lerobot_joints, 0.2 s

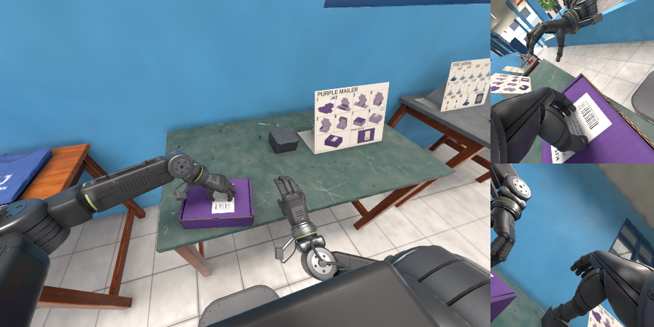R joints -25 56 -37 143 -84 -62 98, 366 -197 944, 90 -2 -44, 44 3 90, 66, tips 12 0 105, 18 79 105, 3 78 105, -11 79 102, -23 78 90. L joints 71 29 -88 98 97 -55 -41, 434 -23 870, 0 -1 -100, 21 98 -1, 44, tips 13 -11 104, 18 -67 105, 4 -67 105, -11 -68 102, -23 -70 92. Torso joints 705. Base. Camera 127 -22 1374, 65 -18 -74, -27 -96 0
{"right_j1.pos": -24.7, "right_j2.pos": 55.8, "right_j3.pos": -37.5, "right_j4.pos": 142.7, "right_j5.pos": -84.4, "right_j6.pos": -61.6, "right_j7.pos": 98.3, "right_grip.pos": 82, "right_thumb_x.pos": 12.5, "right_thumb_y.pos": -0.5, "right_thumb_z.pos": 104.7, "right_index_x.pos": 17.6, "right_index_y.pos": 78.5, "right_index_z.pos": 105.2, "right_middle_x.pos": 3.1, "right_middle_y.pos": 78.3, "right_middle_z.pos": 105.2, "right_ring_x.pos": -10.7, "right_ring_y.pos": 78.7, "right_ring_z.pos": 102.0, "right_little_x.pos": -22.9, "right_little_y.pos": 78.4, "right_little_z.pos": 90.5, "left_j1.pos": 71.4, "left_j2.pos": 28.7, "left_j3.pos": -87.5, "left_j4.pos": 97.7, "left_j5.pos": 96.7, "left_j6.pos": -55.5, "left_j7.pos": -41.4, "left_grip.pos": 55, "left_thumb_x.pos": 12.9, "left_thumb_y.pos": -10.6, "left_thumb_z.pos": 104.4, "left_index_x.pos": 18.0, "left_index_y.pos": -67.3, "left_index_z.pos": 105.1, "left_middle_x.pos": 3.7, "left_middle_y.pos": -67.4, "left_middle_z.pos": 105.1, "left_ring_x.pos": -10.9, "left_ring_y.pos": -67.9, "left_ring_z.pos": 102.3, "left_little_x.pos": -22.8, "left_little_y.pos": -69.6, "left_little_z.pos": 92.0, "t1.pos": 704.8, "forward.pos": 0.0, "left.pos": 0.0, "turn_left.pos": 0.0}

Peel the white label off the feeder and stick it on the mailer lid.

{"right_j1.pos": -24.6, "right_j2.pos": 55.8, "right_j3.pos": -37.4, "right_j4.pos": 142.7, "right_j5.pos": -84.2, "right_j6.pos": -61.5, "right_j7.pos": 98.3, "right_grip.pos": 82, "right_thumb_x.pos": 12.5, "right_thumb_y.pos": 0.4, "right_thumb_z.pos": 104.7, "right_index_x.pos": 17.6, "right_index_y.pos": 77.9, "right_index_z.pos": 105.0, "right_middle_x.pos": 3.2, "right_middle_y.pos": 78.0, "right_middle_z.pos": 105.1, "right_ring_x.pos": -10.7, "right_ring_y.pos": 78.9, "right_ring_z.pos": 102.0, "right_little_x.pos": -23.2, "right_little_y.pos": 80.1, "right_little_z.pos": 90.3, "left_j1.pos": 71.3, "left_j2.pos": 27.8, "left_j3.pos": -87.5, "left_j4.pos": 95.9, "left_j5.pos": 96.8, "left_j6.pos": -55.7, "left_j7.pos": -42.1, "left_grip.pos": 55, "left_thumb_x.pos": 12.7, "left_thumb_y.pos": -10.9, "left_thumb_z.pos": 104.4, "left_index_x.pos": 18.2, "left_index_y.pos": -67.3, "left_index_z.pos": 105.1, "left_middle_x.pos": 2.9, "left_middle_y.pos": -69.2, "left_middle_z.pos": 106.1, "left_ring_x.pos": -10.8, "left_ring_y.pos": -68.1, "left_ring_z.pos": 102.3, "left_little_x.pos": -22.8, "left_little_y.pos": -68.9, "left_little_z.pos": 92.0, "t1.pos": 704.5, "forward.pos": 0.1, "left.pos": -0.1, "turn_left.pos": 0.0}
